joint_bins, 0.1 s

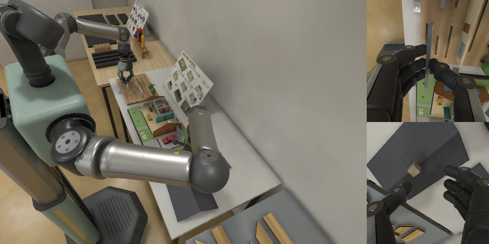R joints 106 50 -118 117 -72 3 113, 462 -260 160, 0 0 -100, 75 66 0, 49, tips 0 -34 145, 23 32 146, 0 33 147, -23 33 147. L joints 103 69 -118 92 -78 4 -76, 463 495 136, -8 2 -100, 99 -14 -8, 0, tips 0 9 145, 23 -9 146, 0 -9 147, -23 -8 147. Torso joints 809. Base. Camera 102 -643 995, 41 54 -73, 83 -55 7

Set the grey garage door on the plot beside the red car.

129 128 128 128 128 128 128 99 128 128 128 128 128 128 128 128 128 128 128 128 132 122 127 141 128 129 147 0 128 128 128 128 128 128 128 128 128 128 128 128 127 128 128 128
